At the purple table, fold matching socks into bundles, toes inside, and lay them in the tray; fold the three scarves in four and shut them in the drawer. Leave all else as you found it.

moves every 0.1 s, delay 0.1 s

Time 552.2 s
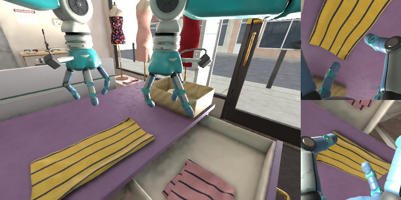C526 R507535331500600500413500450058t500464623i595500610m500535623r405500610e577478312 L454535340500600500413500450058t500536624i596500609m500465623r408500612e414465281 E488526

L498499499
R498498498 Le500496500
hold
hold
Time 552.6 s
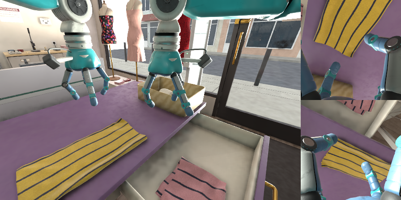C526 R507535331500600500413500450058t500464623i595500610m500535623r405500610e577478311 L453535340500600500413500450058t500536624i596500609m500465623r408500612e414464281 E488526

hold
hold
hold
B500500500
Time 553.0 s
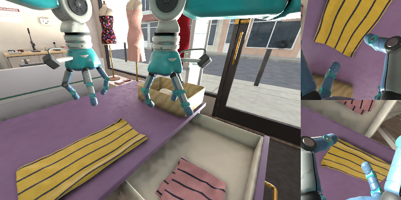C526 R507535331500600500413500450058t500464623i595500610m500535623r405500610e576478311 L454535340500600500413500450058t500536624i596500609m500465623r408500612e414464281 E488526

R500501499 L500501499e498508500
R501506499e500515499 L501506498e496521500
R500513499e500526499 L499514499e495533499
R500520500e499531499 L499520500e496540499
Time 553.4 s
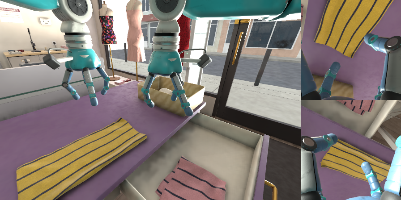C526 R507535331500600500413500450058t500464623i595500610m500535623r405500610e576480311 L454535340500600500413500451058t500536624i596500609m500465623r408500612e413467281 E488526

R500525500e499532499 L500525500e498542499
R500523499e499529499 L501523499e500536500
R500519498e500525500 L501519498e499530500
R500517499e500524500 L501517499e499529500
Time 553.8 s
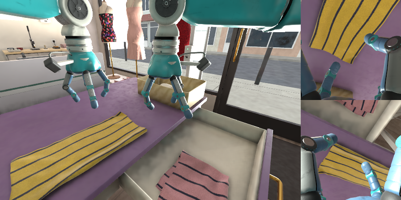C526 R507537331500600500413500450058t500464623i595500610m500535623r405500610e576485311 L453537340500600500413500450058t500536624i596500609m500465623r408500612e412475281 E488526

R500519499e500527500 L500520499e500532500
R500520499e500527500 L500520499e500531500
R501519499e500525500 L500519499e500530500
R501517499e500524500 L500517499e500528500
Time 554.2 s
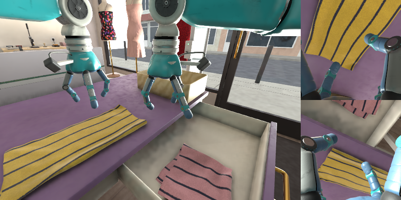C526 R507537331500600500413500450058t500464623i595500610m500535623r405500610e576486310 L454537340500600500413500451058t500536624i596500609m500465623r408500612e412479280 E488526

R500517499e499524500 L500516499e501528500
R500514499e499522500 L500514499e501528500
R500508499e499519501 L500508499e501524500
Re499511501 Le501514500
